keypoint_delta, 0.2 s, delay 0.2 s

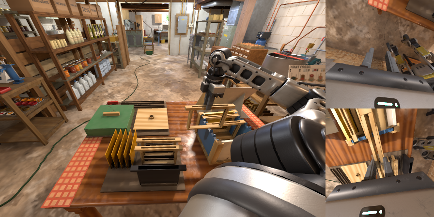R 207 310 457, -1 100 0, 8 0 -100, 21. L -398 316 33, 0 100 0, 99 0 11, 34. Base. Head -46 36. Camera 646, 0 58 81, 100 0 0

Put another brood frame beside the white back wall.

R600500497502500479499500520 L500500500 B500500500
